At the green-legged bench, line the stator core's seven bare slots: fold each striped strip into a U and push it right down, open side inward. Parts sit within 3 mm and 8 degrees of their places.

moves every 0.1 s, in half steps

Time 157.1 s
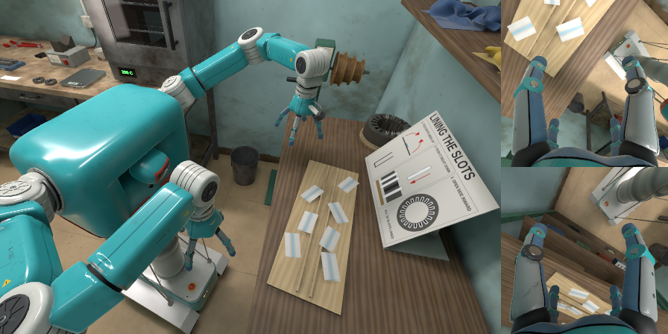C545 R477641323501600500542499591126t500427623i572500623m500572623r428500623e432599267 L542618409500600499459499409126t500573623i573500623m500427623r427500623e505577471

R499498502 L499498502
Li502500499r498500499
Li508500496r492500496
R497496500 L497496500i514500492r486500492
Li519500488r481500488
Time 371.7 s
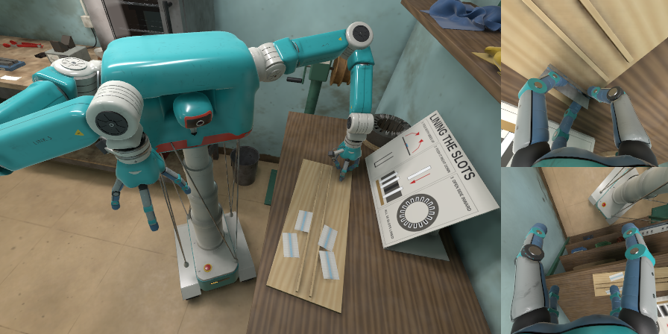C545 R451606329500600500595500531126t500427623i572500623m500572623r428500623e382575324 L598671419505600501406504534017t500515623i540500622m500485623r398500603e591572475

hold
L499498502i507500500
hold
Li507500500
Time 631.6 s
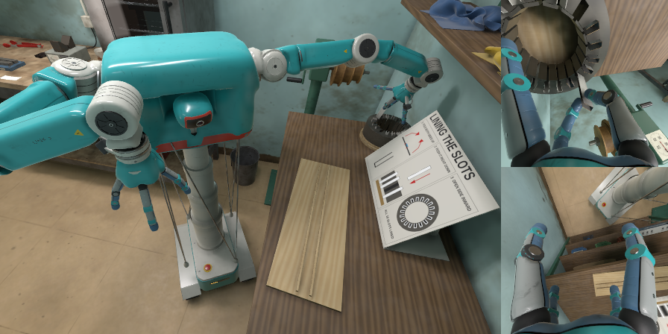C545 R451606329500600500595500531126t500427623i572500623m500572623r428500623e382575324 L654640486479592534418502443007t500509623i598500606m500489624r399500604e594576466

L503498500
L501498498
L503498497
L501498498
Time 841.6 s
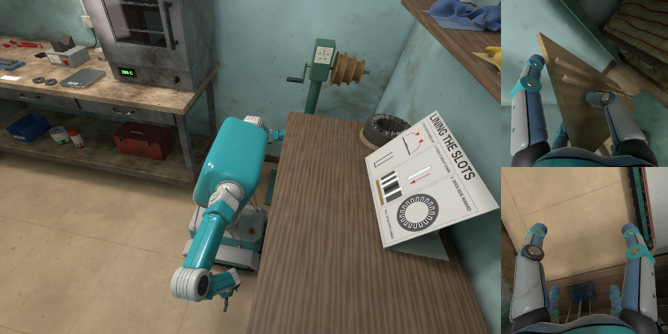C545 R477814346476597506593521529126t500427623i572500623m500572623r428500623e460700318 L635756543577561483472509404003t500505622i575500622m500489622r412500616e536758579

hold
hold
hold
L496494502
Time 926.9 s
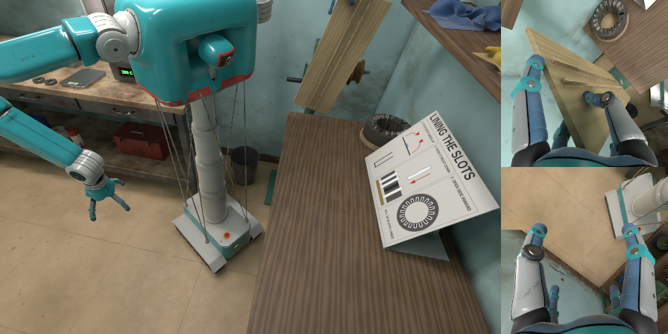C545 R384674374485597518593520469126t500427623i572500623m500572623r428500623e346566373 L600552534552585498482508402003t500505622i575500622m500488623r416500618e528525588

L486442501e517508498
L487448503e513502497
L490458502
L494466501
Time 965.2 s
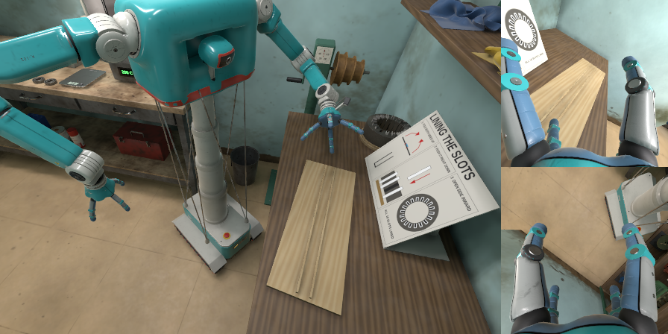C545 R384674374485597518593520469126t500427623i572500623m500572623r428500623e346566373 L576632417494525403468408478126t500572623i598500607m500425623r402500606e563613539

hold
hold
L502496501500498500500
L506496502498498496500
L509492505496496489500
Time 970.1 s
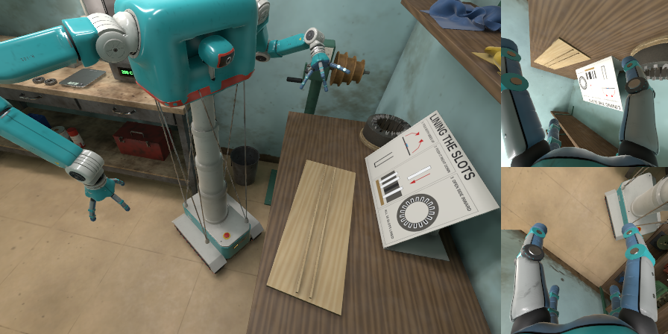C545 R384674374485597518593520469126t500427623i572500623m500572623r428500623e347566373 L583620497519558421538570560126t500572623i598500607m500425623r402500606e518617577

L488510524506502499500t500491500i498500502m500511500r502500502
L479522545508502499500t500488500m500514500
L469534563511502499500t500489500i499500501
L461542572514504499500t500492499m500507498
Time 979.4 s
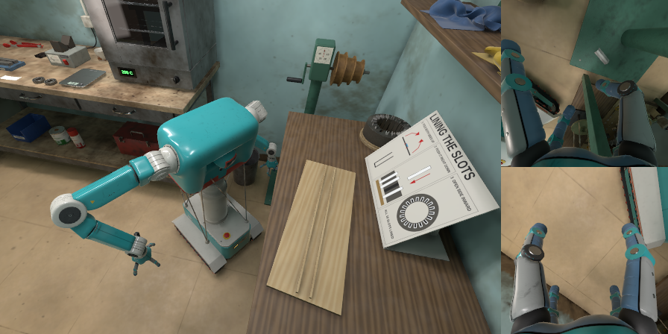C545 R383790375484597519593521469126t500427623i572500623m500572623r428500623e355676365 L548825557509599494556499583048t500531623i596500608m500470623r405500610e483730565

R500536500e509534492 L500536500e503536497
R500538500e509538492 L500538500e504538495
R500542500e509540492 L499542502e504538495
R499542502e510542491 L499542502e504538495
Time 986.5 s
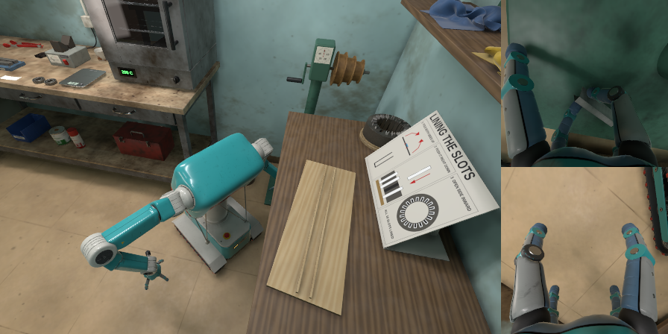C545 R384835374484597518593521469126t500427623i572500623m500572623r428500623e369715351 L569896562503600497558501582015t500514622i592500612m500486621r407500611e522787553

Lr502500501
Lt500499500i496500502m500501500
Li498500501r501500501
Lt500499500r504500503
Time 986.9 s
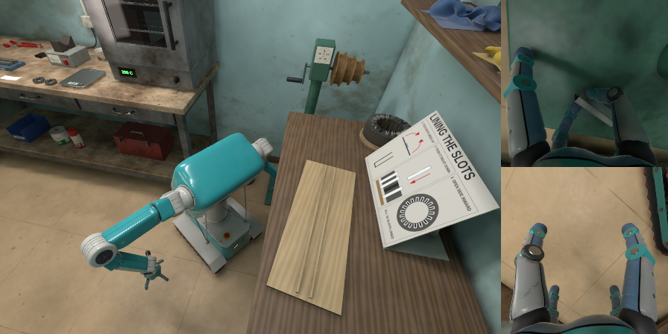C545 R384835374484597518593521470126t500427623i572500623m500572623r428500623e369715351 L569896562503600497558501582013t500513622i586500616m500487621r409500613e521787553

Lt500499500r504500503
Lm500501500r501500501
Lt500499500r501500500
Lm500502500r500500499
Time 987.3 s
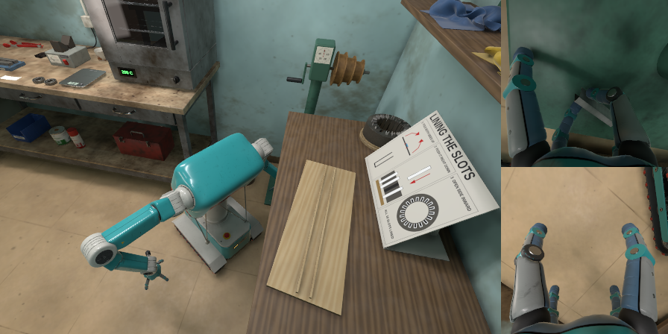C545 R384835374484597518593521470126t500427623i572500623m500572623r428500623e369715351 L569896562503600497558501582012t500513622i587500616m500487622r411500615e521787553

L500498500t500499499
L500496500t500498499m500502499r501500501
Lr501500501
Lt500499500
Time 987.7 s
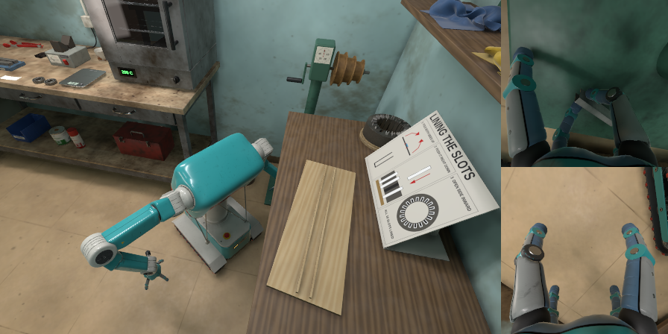C545 R384835374484597518593521469126t500427623i572500623m500572623r428500623e369715351 L569896562503600497558501582010t500511621i587500616m500488621r413500615e521787553

hold
hold
Lt500502501i503500498m500501500r497500498
hold
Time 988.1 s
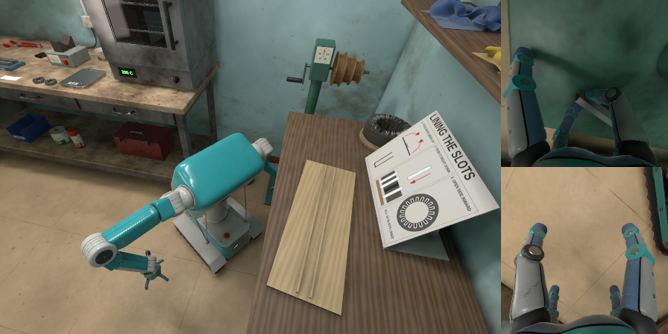C545 R384835374484597518593521469126t500427623i572500623m500572623r428500623e369715351 L569896562503600497558501582009t500512622i587500615m500489621r413500616e521787553

Lt500502501
Li503500498m500501500r497500498
hold
Li503500498m500501500
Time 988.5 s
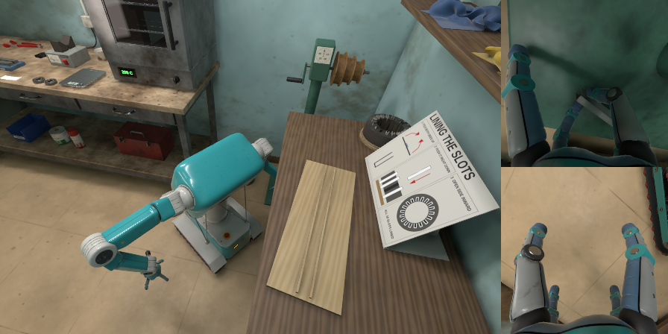C545 R384835374484597518593521470126t500427623i572500623m500572623r428500623e369715351 L569896562503600497558501582011t500513623i591500613m500490621r409500613e521787553

Lr499500499
Lm500501500r499500499
Li501500499
Lm500501500r499500499
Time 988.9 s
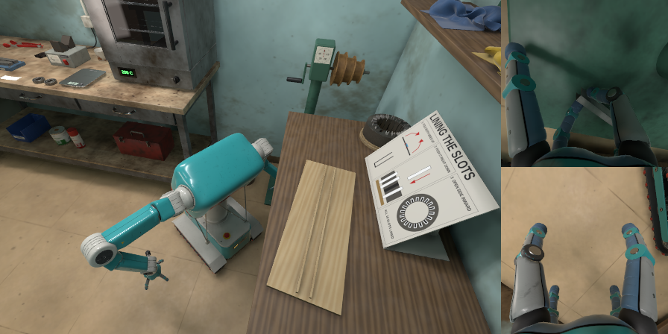C545 R384835374484597518593521470126t500427623i572500623m500572623r428500623e369715351 L569896562503600497558501582010t500514623i593500611m500490621r408500612e521787553

Lr499500499
Li501500499m500501500r498500499
Lr498500498
Lm500501500r499500499
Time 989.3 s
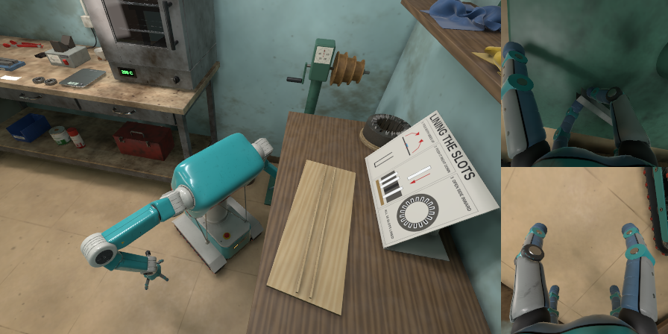C545 R384835374484597518593521470126t500427623i572500623m500572623r428500623e369715351 L569896562503600497558501582010t500514623i594500611m500490622r406500611e521787553

Li501500499r499500499
Lm500501500r498500498
Li501500499
Li501500499m500501500
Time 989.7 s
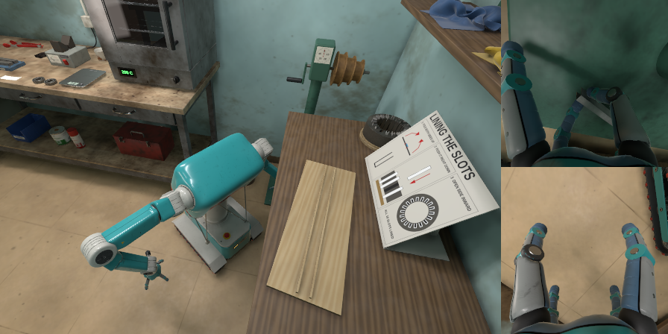C545 R384835374484597518593521470126t500427623i572500623m500572623r428500623e369715351 L569896562503600497558501582009t500514623i594500610m500491622r405500610e521787553

Li502500499r498500498
Li502500498m500501500r498500498
Li501500499r498500498
Li501500499m500501500
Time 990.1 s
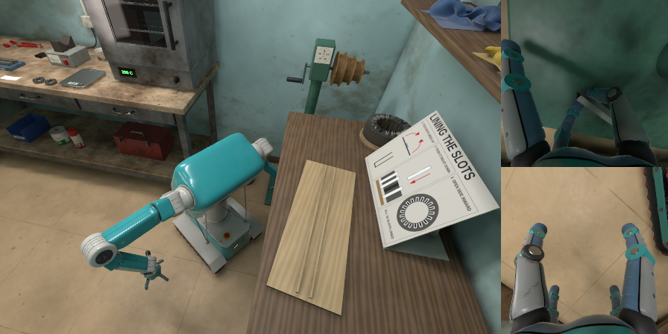C545 R384835374484597518593521469126t500427623i572500623m500572623r428500623e369715351 L569896562503600497558501582009t500514623i596500608m500491622r403500608e521787553

Li501500499
Li501500499m500501500
hold
Li501500499m500501500
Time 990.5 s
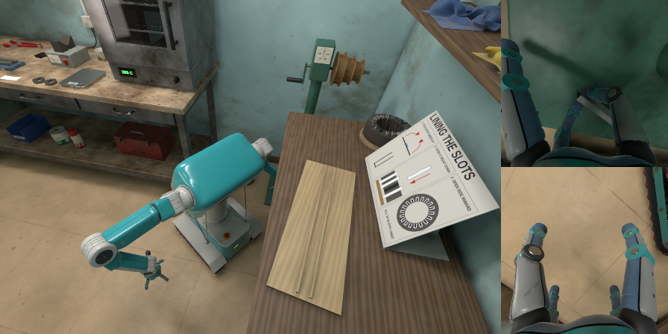C545 R384835374484597518593521469126t500427623i572500623m500572623r428500623e369715351 L569896562503600497558501582009t500514623i597500607m500491622r403500607e521787553

hold
Lm500501500
hold
Lm500501500
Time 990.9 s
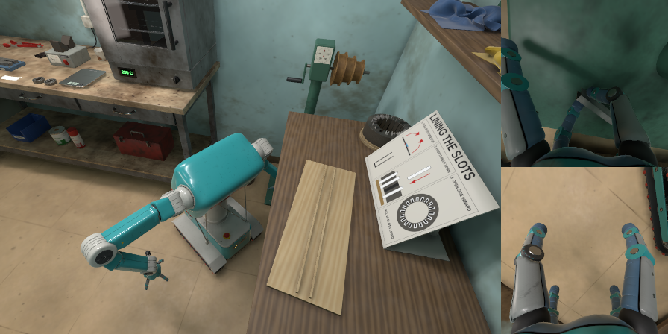C545 R384835374484597518593521469126t500427623i572500623m500572623r428500623e369715351 L569896562503600497558501582008t500514623i598500607m500492623r403500607e521787553

hold
hold
hold
hold
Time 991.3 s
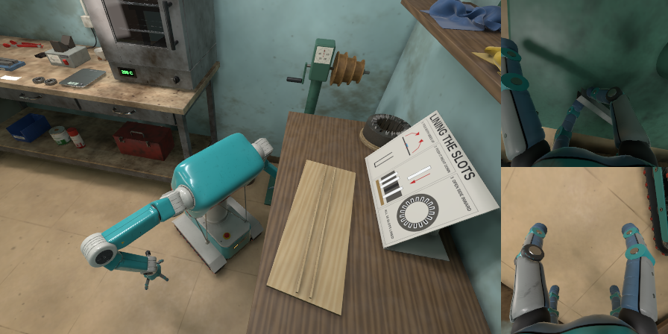C545 R384835374484597518593521470126t500427623i572500623m500572623r428500623e369715351 L569896562503600497558501582008t500514623i598500607m500492623r403500607e521787553

L500494500
L500488500500500497500
L498480499498500496500m500500501
L500476500497498495500
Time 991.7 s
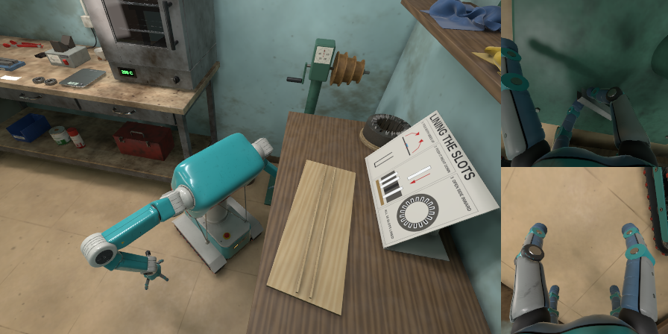C545 R384835374484597518593521469126t500427623i572500623m500572623r428500623e369715351 L569893562505600496558500582009t500514623i598500607m500492623r403500607e519786554

L500476500495500493500
L501478498495500493500
L501480498497500495500m500499500
L501480498495500496500
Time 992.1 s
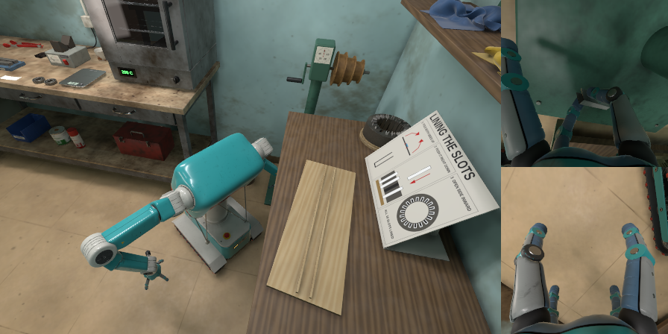C545 R384835374484597518593521470126t500427623i572500623m500572623r428500623e369715351 L570889562510599494557500582009t500514623i598500607m500491624r403500607e515784557

L500478500494500495500
L500476500495500493500m500501499
L500478500495500493500
L500478500495500493500
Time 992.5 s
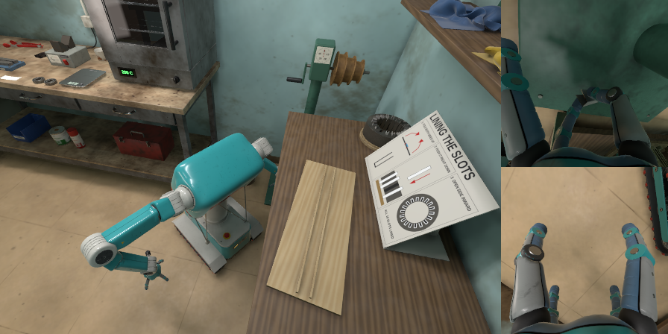C545 R384835374484597518593521470126t500427623i572500623m500572623r428500623e369715351 L570884562514598490557500582009t500514623i598500607m500491623r403500607e511781559

L499478502495500493500t500499500m500501499
L497476500495500493500m500502499
L497478500495500493500t500499501
L496476502495500493500m500501500e476492501
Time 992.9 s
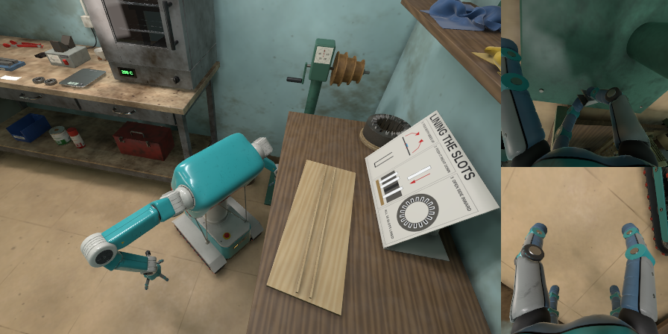C545 R384835374484597518593521470126t500427623i572500623m500572623r428500623e369715351 L569880562519597487557500582008t500513624i598500607m500492623r403500607e507779561

L493472505494500492500t500499500
L491472508492500491500
L493480505495500493500t500502500
Lt500502500
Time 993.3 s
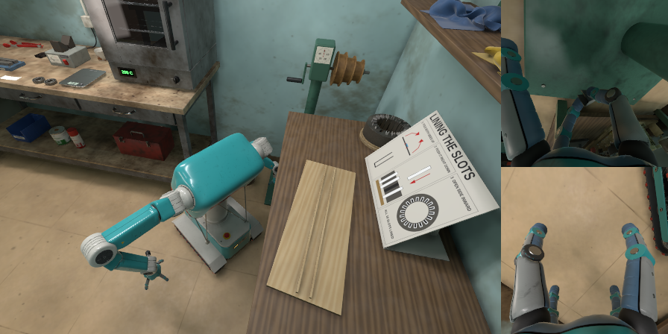C545 R384835374484597518593521470126t500427623i572500623m500572623r428500623e369715351 L568875563524596483557500582009t500514624i598500607m500492623r403500607e502776561

hold
Lt500499499
Lm500499500
Lt500498499m500499500
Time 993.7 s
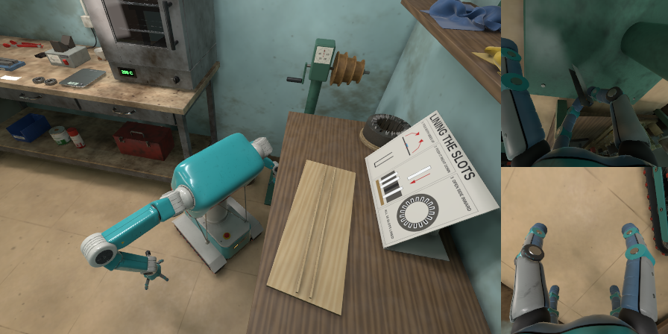C545 R384835374484597518593521469126t500427623i572500623m500572623r428500623e369715351 L568875563524596483557500582010t500514623i598500607m500491623r403500607e502776561

Lt500497499
Lt500498500m500501500
Lt500499500
hold
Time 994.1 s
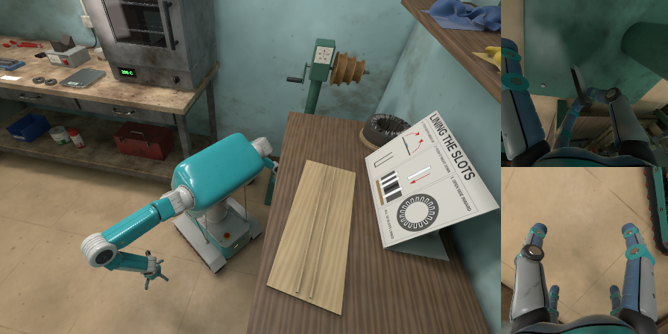C545 R384835374484597518593521469126t500427623i572500623m500572623r428500623e369715351 L568875563524596483557500582009t500513623i598500607m500491624r403500607e502776561

Lt500501500m500502499
hold
Lt500501500m500502499
L494494498503500503500m500501500
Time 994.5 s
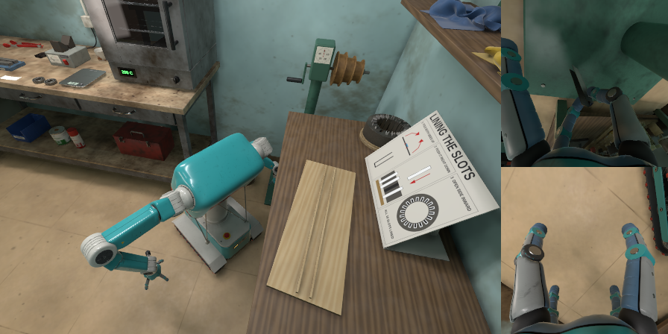C545 R384835374484597518593521469126t500427623i572500623m500572623r428500623e369715351 L568875563524596483557500582009t500514623i598500607m500492623r403500607e502776561

L484488494505500507500t500499500
L476482491507500511500m500499500
L475482490508500512500
L475484490508500512500t500499499
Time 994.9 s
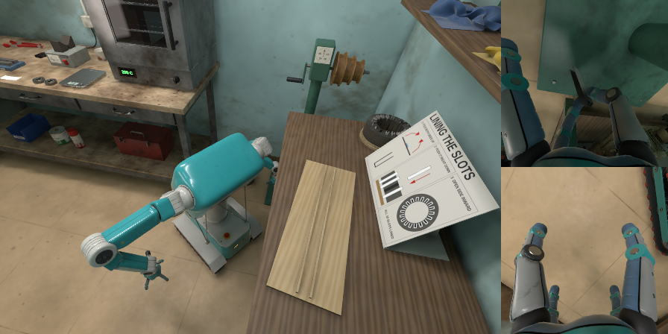C545 R384835374484597518593521470126t500427623i572500623m500572623r428500623e369715351 L563872561516598489558500582009t500514624i598500607m500491623r403500607e499774562

L475488490507500511500
L474490491506500508500m500501500
L473490488505500507500
L471490489505500507500
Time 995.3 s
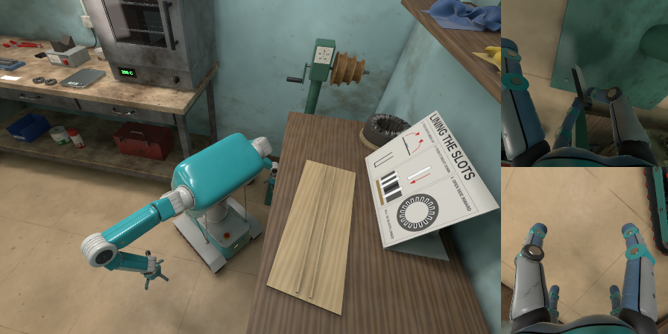C545 R384835374484597518593521469126t500427623i572500623m500572623r428500623e369715351 L557870559510599493557500582009t500513623i598500607m500491624r403500607e495773562

L472492490504500508500
L481494492503500505500t500500501m500502499
L493496496t500499501
hold
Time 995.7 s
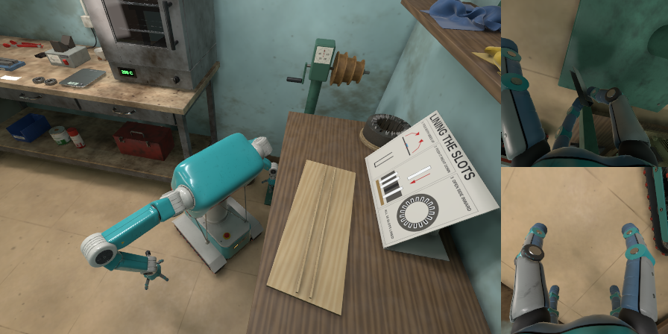C545 R384835374484597518593521469126t500427623i572500623m500572623r428500623e369715351 L554870558507600495557500582009t500514624i598500607m500492623r403500607e492772561

hold
L500498500t500500499
Lt500502500
hold
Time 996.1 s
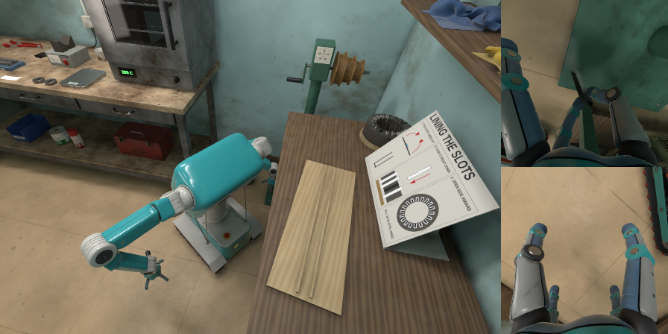C545 R384835374484597518593521469126t500427623i572500623m500572623r428500623e369715351 L554870558507600495557500582009t500514624i598500607m500492623r403500607e492772561

R500496500 L500496500
R500492500e496494505 L501492498t500499499m500499500e502496501
R500484500498500499500e492488506 L501484498m500499500e502490501
R500478500e491482508 L501478498e502484501
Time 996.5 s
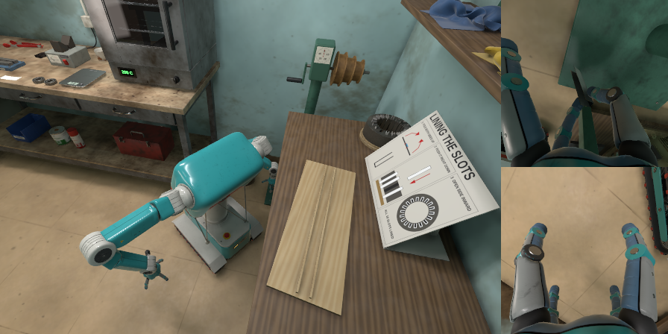C545 R384832374485597518593520469126t500427623i572500623m500572623r428500623e369714351 L554867557507600495558500582010t500514623i598500607m500491623r403500607e492771561

R501472498e490476509 L501472498t500499500e499480502
R501466498e488472511 L501466498m500501500e497474503
R500460500e487464513 L500460500e496468505
R500454500e488458511 L500454500e496466505
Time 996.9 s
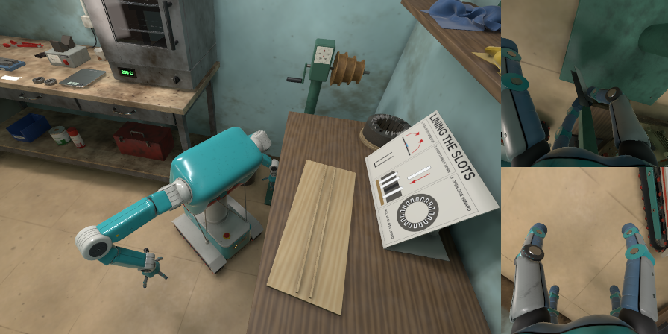C545 R384825374485597518593520469126t500427623i572500623m500572623r428500623e367707353 L554860557507600495557500582010t500514624i598500607m500491624r403500607e492765562

R499448502500500500500e491452511 L501448498498500499500e493464505
R501448498e492452509 L501448498t500498499m500502499e492462506
R500452500e490458509 L500452500e495464506
R500456500e487462513 L500458500e497468503
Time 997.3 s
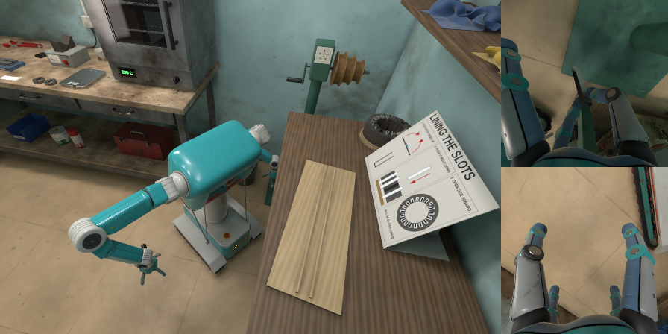C545 R384814374485597517593520469126t500427623i572500623m500572623r428500623e365697355 L555849557508600494557500582008t500513623i598500607m500492623r403500607e490757563

R500458500e487466513 L499460502e497468503
R500460500e488466511 L499458502e497466503
R500458500e487464513 L500456500e497466503
R500456500e487462513 L500456500t500500499e497466503
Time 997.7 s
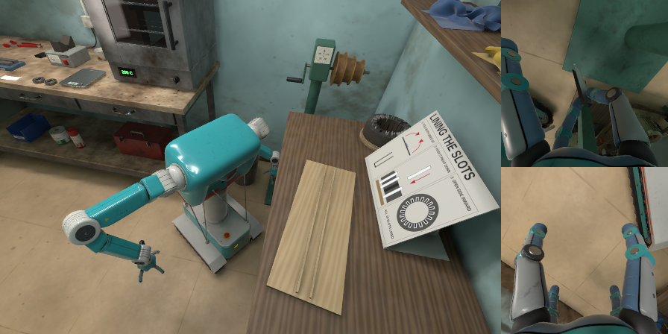C545 R384806374485597517593520469126t500427623i572500623m500572623r428500623e362689358 L555841557508600494557500582008t500513623i598500607m500492623r403500607e489750564

R499458502e487464513 L500458500t500501500e499466504
R499456502e488462511 L500456500e499464504
R500456500e487464513 L499456502t500500501e497464503
R501454498e488462511 L502454501e497464503
